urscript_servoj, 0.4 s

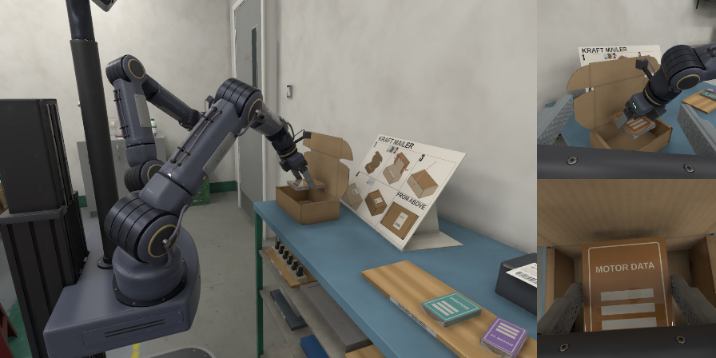R joints -37 56 9 66 -52 57 64, 586 129 114, 52 0 -86, 1 -100 0, 90. L joints 33 -7 -12 114 75 77 58, 411 318 302, 76 -64 -7, -64 -77 -2, 110. Torso joints 407. Base. Camera 104 -805 406, 33 91 -26, 94 -35 0
servoj([-0.6376, 0.9769, 0.1610, 1.1547, -0.9138, 0.9927, 1.1237]) # right
rq_move(45) # right
servoj([0.5761, -0.1151, -0.2109, 1.9952, 1.3085, 1.3487, 1.0115]) # left
rq_move(0) # left
set_torso([0.407])
set_base([0.000, 0.000, 0.0000])

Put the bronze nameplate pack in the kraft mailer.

servoj([-0.6174, 1.0057, 0.1513, 1.2218, -0.9684, 0.9214, 1.2035]) # right
rq_move(68) # right
set_base([0.000, 0.000, -0.0004])
